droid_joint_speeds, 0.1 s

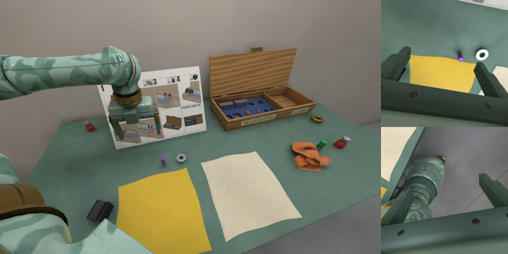R joints 140 74 -102 139 162 -124 110, 299 -286 1107, 0 0 -100, 0 -100 0, 110. L joints 125 74 -111 128 135 -111 127, 373 325 1020, -2 1 -100, 62 -78 -2, 108. Torso joints 305. Base. Head 26 43. Camera 155 35 1346, 66 32 -68, 43 -90 0

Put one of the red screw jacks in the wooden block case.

[-0.04, 0.03, -0.01, -0.04, -0.03, -0.01, -0.06, 0.00, 0.07, 0.70, 0.02, 0.13, 0.10, -0.49, -0.18, 0.11, 0.000, 0.000, 0.000, 0.00, 0.00, 0.00]
